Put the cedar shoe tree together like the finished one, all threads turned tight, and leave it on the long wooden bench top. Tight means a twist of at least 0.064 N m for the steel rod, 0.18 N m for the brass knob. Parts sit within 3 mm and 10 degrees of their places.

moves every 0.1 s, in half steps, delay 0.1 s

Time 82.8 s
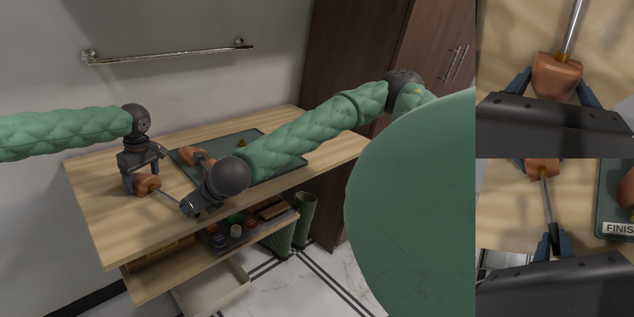C532 R470634399449577539561500579019e607559432 L433639427499600501440500420083e374558317

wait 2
R496498506 L508500494
R494498508
R490498512
R502498500500500500500
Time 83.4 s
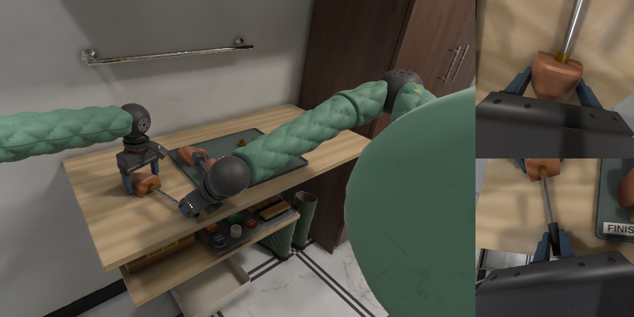C532 R470634399449577539561500579019e606559432 L432639427498600502440501420083e374558317

hold
R504498498502500502500
hold
hold
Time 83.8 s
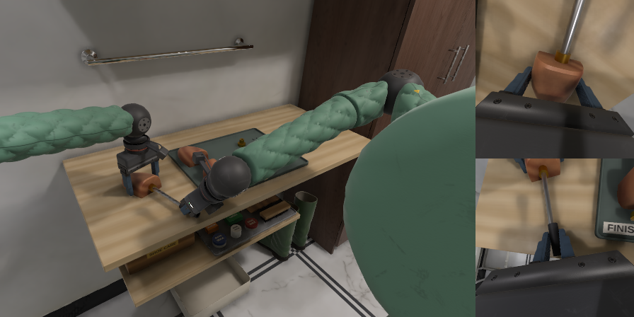C532 R470634398449577539560500580019e606560432 L433639427499600502440500420083e374558317

hold
R500498502
R502498506 L504498498
R502496508500502502500
R500496506
R498494502 L504500496
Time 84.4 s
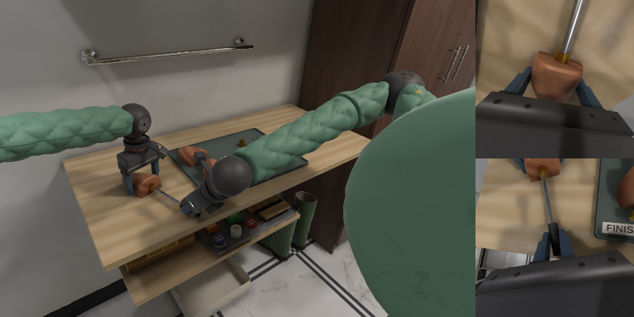C532 R470634399449577538561501580019e607560432 L433639427499600501441500420083e374558317

R496492500
R496494500
R494496500 L506498496
R494498500
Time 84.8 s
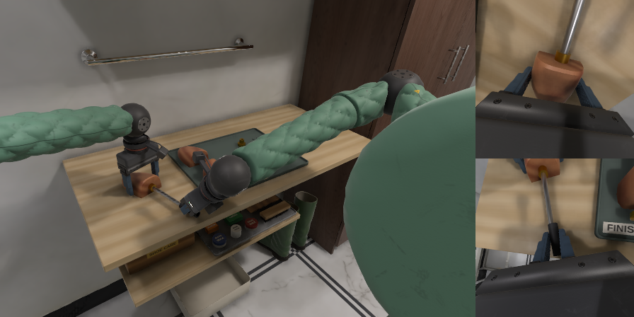C532 R470634398449577539561501579019e607560432 L433639427499600501440500420083e374558317

R496498502502500502500 L506500496
R496500504
R498502506
hold
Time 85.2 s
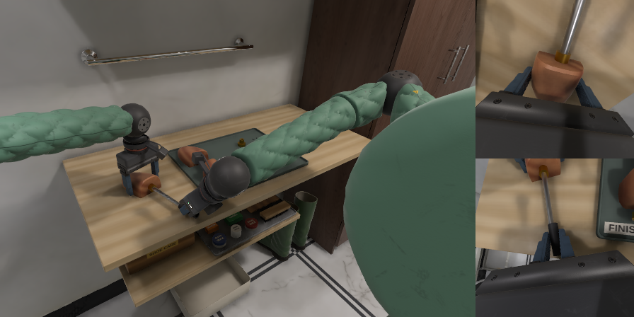C532 R470634398449577539561500579019e606560432 L433639427499600502439500421083e374558317

R500500508
R500500510
R500498510
R498496508
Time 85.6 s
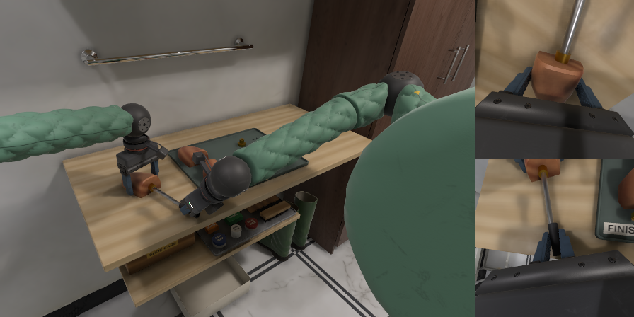C532 R470635399448577538560501580019e607561432 L433639427498600502440500420083e374558317

R496496506
R494496504 L508498494
hold
R502498500500500500500 L508498494
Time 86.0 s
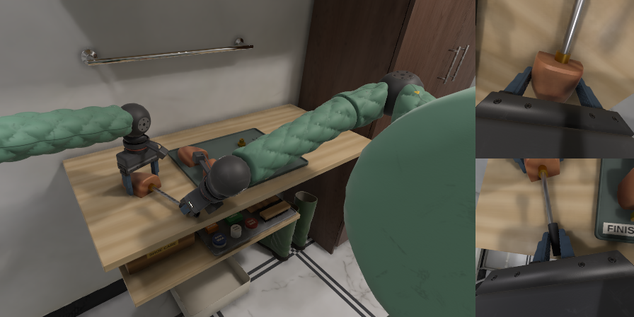C532 R470634399449577538561501579019e607561432 L433639427499600502440501420083e374558317

hold
R502498500
hold
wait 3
R496498504 L504500496
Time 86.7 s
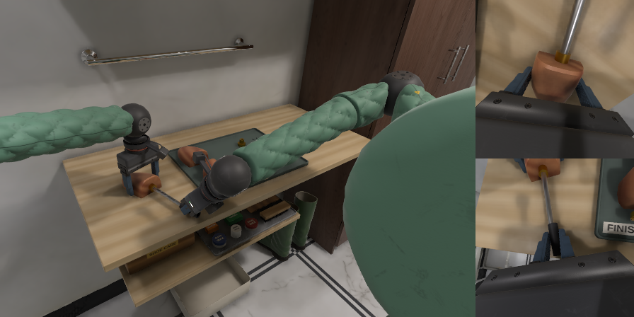C532 R470634398449577538560501580019e607561432 L433639427499600502440501420083e374558317

R494498508
R502498500
hold
hold
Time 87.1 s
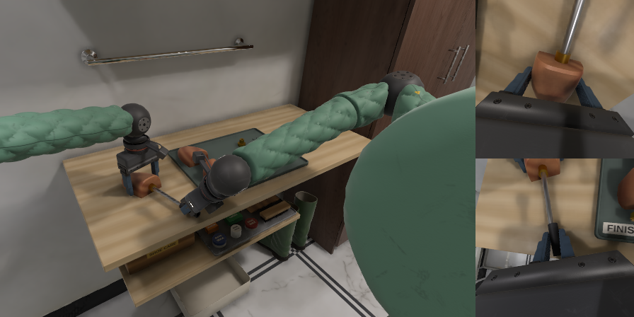C532 R470634399449577538560501580019e607561432 L433639427499600501440500420083e374558317

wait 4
R504496504
R504496506 L504498498
hold
R500492502
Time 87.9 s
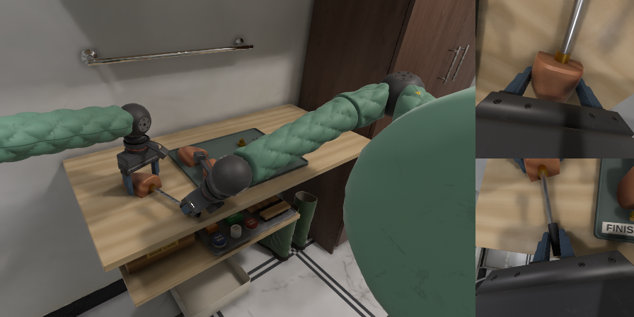C532 R471634399449577538560501580019e608561432 L433639427499600501441500419083e374558317

R498492500
R496492498 L504500496
R496496498 L504500496
R496498498
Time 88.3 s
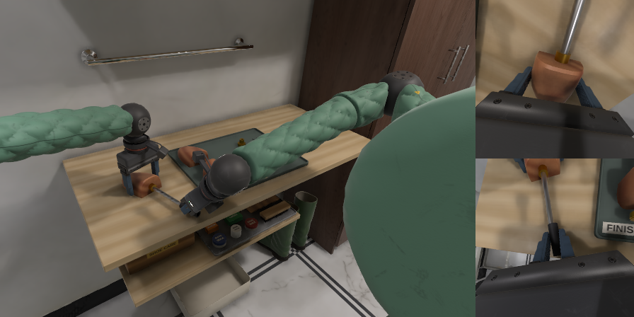C532 R470634398450578538560501580019e607561432 L433639427499600501440500420083e374558317

R496500500
R496502502 L504498498
R498502504
R500502506 L506498496
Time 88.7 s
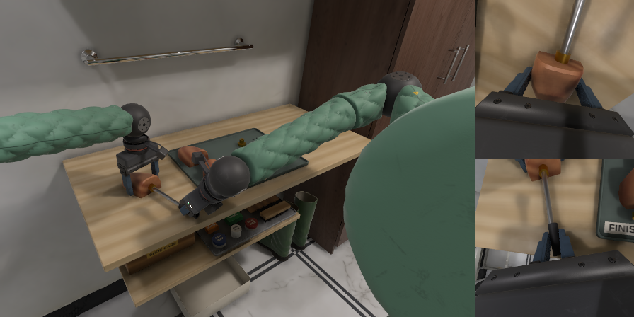C532 R470634398449577538561501580019e606561432 L433639427499600501439500421083e374558317

R502502508
R502500508 L506500496
R502498508
R502496508
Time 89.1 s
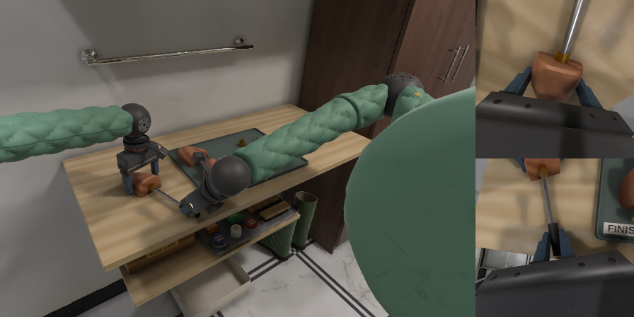C532 R470635399449577538560501580019e607562432 L433639427499600502440500420083e374558317

R498496504
R496496502
hold
hold
